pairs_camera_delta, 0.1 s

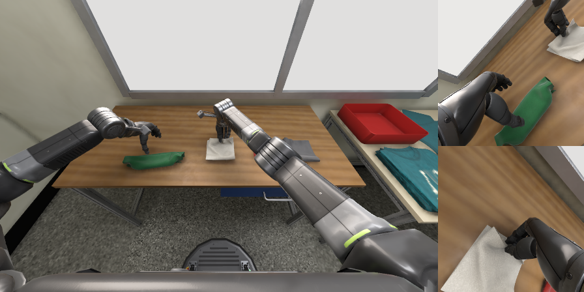R 7 -38 791, 0 86 52, -1 -52 86, 0, tips 14 39 125, 22 50 126, 5 49 126, -13 47 122, -28 50 109. L -289 -13 638, 0 65 76, -21 74 -64, 83, tips 15 2 125, 21 -96 126, 4 -95 125, -12 -96 122, -28 -97 106. Base. Head 0 49. Camera 1445, 0 -65 -76

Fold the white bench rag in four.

R: position x=+0 y=-1 z=+0 rotation rx=-0.1 ry=+0.0 rz=+0.0 thumb thumb_x=+3 thumb_y=+23 thumb_z=-9 index index_x=-2 index_y=-13 index_z=-5 middle middle_x=+0 middle_y=-7 middle_z=-4 ring ring_x=+0 ring_y=+0 ring_z=+0 little little_x=+0 little_y=+0 little_z=+1 | L: position x=+0 y=+0 z=+0 grip=+1 thumb thumb_x=+0 thumb_y=+0 thumb_z=+0 index index_x=+0 index_y=+0 index_z=+0 middle middle_x=+0 middle_y=+0 middle_z=+0 ring ring_x=+0 ring_y=+0 ring_z=+0 little little_x=+0 little_y=+0 little_z=+0 | base forward=+0 left=+0 turn_left=+0.0
